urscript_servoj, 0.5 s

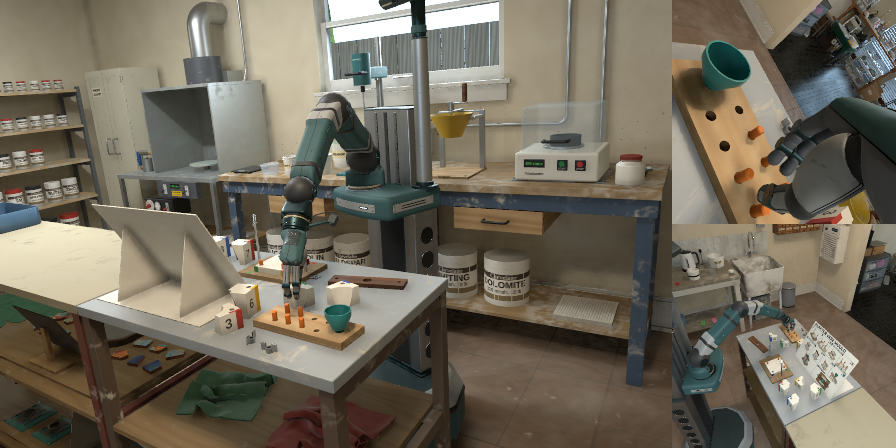R joints -37 52 73 17 -9, 631 437 899, 8 -6 -99, 72 69 2, 20, tips 16 29 125, 24 64 125, 6 64 125. Torso joints 612. Base. Camera 1182 1421 1346, -55 -79 -26, -81 59 -8
servoj([-0.6400, 0.9005, 1.2780, 0.2929, -0.1595])
rq_move(203)
set_thumb([0.016, 0.029, 0.125])
set_index([0.024, 0.064, 0.125])
set_middle([0.006, 0.064, 0.125])
set_torso([0.612])
set_base([0.000, 0.000, 0.0000])

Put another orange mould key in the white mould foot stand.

servoj([-0.6916, 1.1378, 0.8536, 0.4909, -0.2324])
rq_move(202)
set_thumb([0.015, 0.029, 0.125])
